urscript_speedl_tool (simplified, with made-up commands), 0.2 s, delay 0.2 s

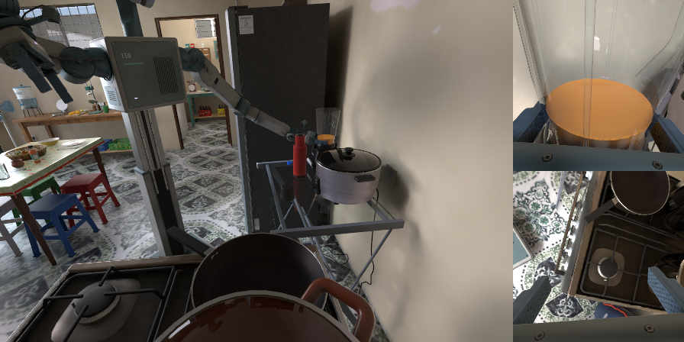R -466 41 579, 41 90 -14, 36 -30 -88, 110. L 395 464 1397, 94 13 -33, -33 0 -94, 104. Camera 1422, -2 42 91, 100 6 0

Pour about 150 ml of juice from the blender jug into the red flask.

right: speedl(in_tool([0.000, 0.000, 0.000, 0.00, 0.00, 0.00]), a=5)
right: rq_move(0)
left: speedl(in_tool([0.028, 0.001, -0.003, 0.00, 0.00, 0.00]), a=5)
left: rq_move(38)
